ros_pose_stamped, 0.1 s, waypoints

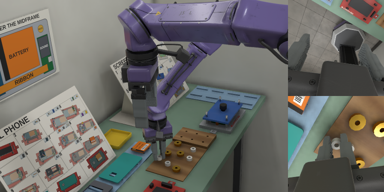R 575 -72 32, 1 0 -100, -90 -45 -1, 18. L 518 277 394, 0 0 -100, 0 -100 0, 94. Base. Camera 328 1031 803, 22 -88 -43, -97 -21 -7
right_pose: {position: {x: 0.5746, y: -0.0719, z: 0.0320}, orientation: {x: -0.850, y: 0.526, z: -0.003, w: 0.003}}
right_gripper: {position: 0.0179}
left_pose: {position: {x: 0.5182, y: 0.2769, z: 0.3940}, orientation: {x: -1.000, y: 0.000, z: 0.000, w: 0.000}}
left_gripper: {position: 0.0940}
base: {forward: 0.0000, left: 0.0000, turn_left: 0.000}

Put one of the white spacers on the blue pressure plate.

right_pose: {position: {x: 0.5748, y: -0.0714, z: 0.0685}, orientation: {x: -0.850, y: 0.526, z: -0.003, w: 0.003}}
right_gripper: {position: 0.0001}
left_pose: {position: {x: 0.5177, y: 0.2771, z: 0.3942}, orientation: {x: -1.000, y: 0.000, z: -0.001, w: 0.000}}
